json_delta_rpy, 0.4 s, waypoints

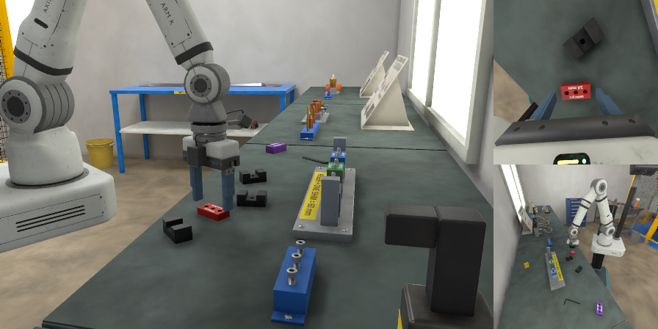R 270 -309 34, -1 0 -100, 11 -99 0, 76. Base. Camera -192 -951 323, 63 73 -27, 75 -66 -2

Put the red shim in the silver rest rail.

{"arm": {"position": {"x": 0.1, "y": 0.0, "z": -18.9}, "rotation": {"roll": 0.0, "pitch": 0.0, "yaw": -0.1}, "grip": 0.45}, "base": {"forward": -0.1, "left": 0.0, "turn_left": 0.0}}
